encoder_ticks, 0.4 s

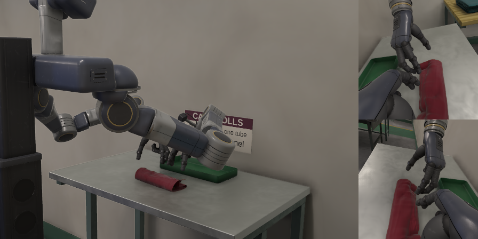R joints 34 68 -73 71 98 -78 -28, 505 -76 88, -35 10 -93, 40 91 -5, 85, tips 15 -4 125, 24 96 127, 6 97 125, -10 40 66, -22 39 59. L joints 27 61 -60 69 86 -86 -29, 508 59 86, -35 -8 -93, -37 93 5, 85, tips 15 3 124, 24 -97 126, 6 -97 125, -10 -40 66, -21 -39 59. Torso joints 532. Base. Camera -656 -1017 521, 77 62 -17, 63 -78 2
2431,2824,1213,2856,3163,1159,1731,85,15,-4,125,24,96,127,6,97,125,-10,40,66,-22,39,59,2354,2746,1364,2830,3031,1070,1722,85,15,3,124,24,-97,126,6,-97,125,-10,-40,66,-21,-39,59,532,0,0,2048

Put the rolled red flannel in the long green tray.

2510,2790,1179,3013,3040,1267,1937,85,15,-3,125,23,100,125,6,98,125,-10,40,66,-21,39,59,2422,2687,1338,2988,2915,1152,1907,86,15,4,124,23,-97,125,6,-97,125,-10,-40,66,-21,-39,60,532,0,0,2048
